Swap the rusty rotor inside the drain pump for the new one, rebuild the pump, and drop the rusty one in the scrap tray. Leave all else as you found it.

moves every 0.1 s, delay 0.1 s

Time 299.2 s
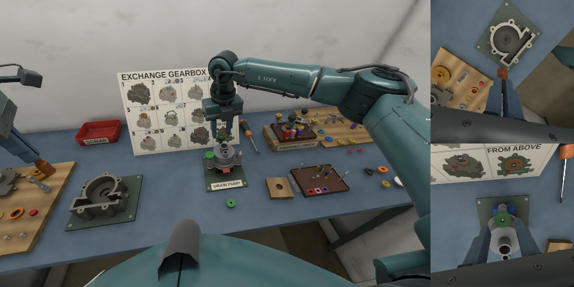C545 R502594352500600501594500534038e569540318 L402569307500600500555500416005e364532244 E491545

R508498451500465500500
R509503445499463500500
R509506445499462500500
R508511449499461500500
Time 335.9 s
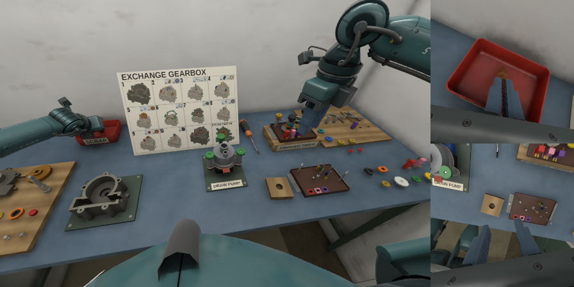C545 R555569330500600501584500554038e614533288 L374614383473570566592500538005e381553276 E491545

hold
hold
hold
hold
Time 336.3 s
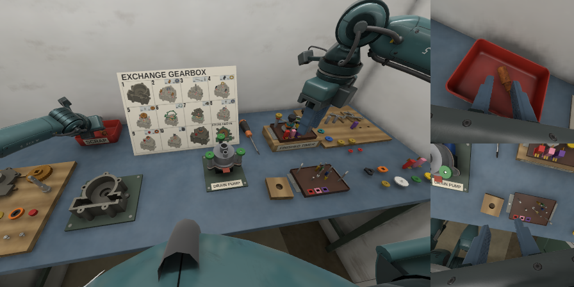C545 R555569330500600501584500554038e614533288 L374614383473570566592500538032e381553276 E491545

hold
hold
hold
L501495497
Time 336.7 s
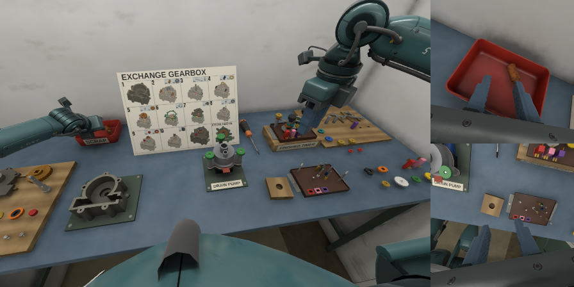C545 R555569330500600501584500554038e614533288 L374614383473570566592500538036e381553276 E491545

L503486492
L505474487
L507467482
L509461478
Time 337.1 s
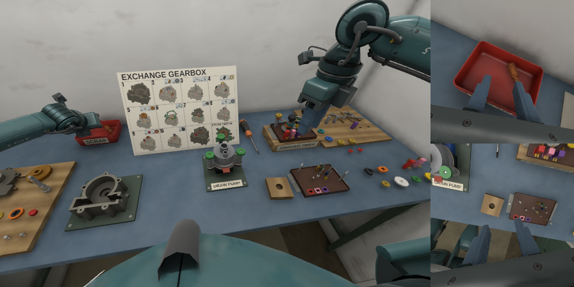C545 R555569330500600500584500554038e614533288 L375607380473570566592500538036e378550273 E491545

L511459475
L511457473500500501500e485480477
L511457472
L510462475500500500500
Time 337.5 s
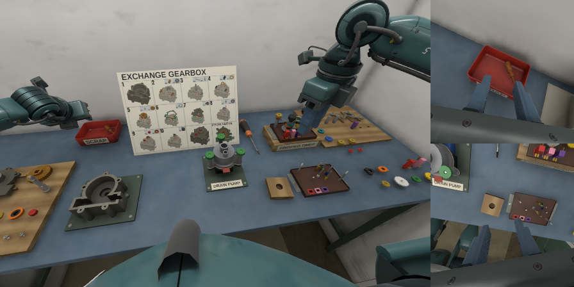C545 R555569330500600500584500554038e614533288 L380590369472569566592500539036e371543263 E491545

L509471480
L506482488
L502492495
hold
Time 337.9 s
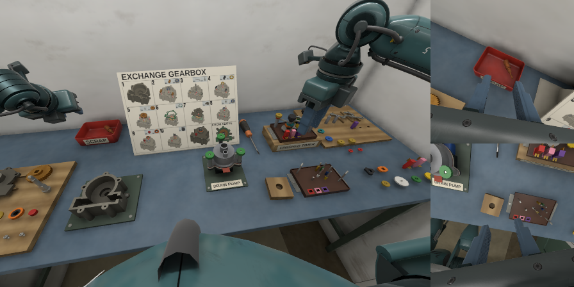C545 R555569330500600501584500554038e614533288 L383579362472569566592500539036e368538257 E491545

hold
hold
hold
hold
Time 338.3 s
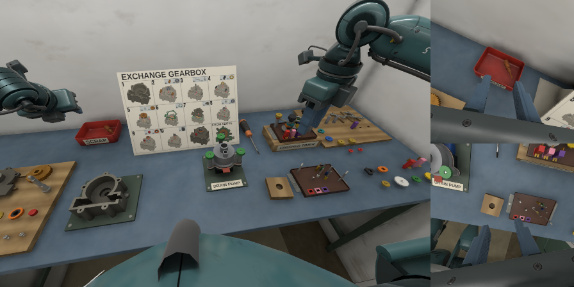C545 R555569330500600501584500554038e614533288 L383579362472570566592500539036e368538257 E491545

hold
hold
hold
hold
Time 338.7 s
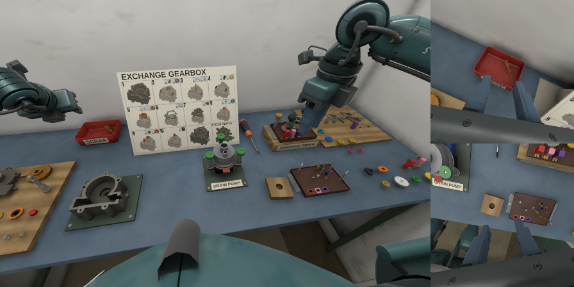C545 R555569330500600501584500554038e614533288 L383579362472570566592500539036e368538257 E491545

done
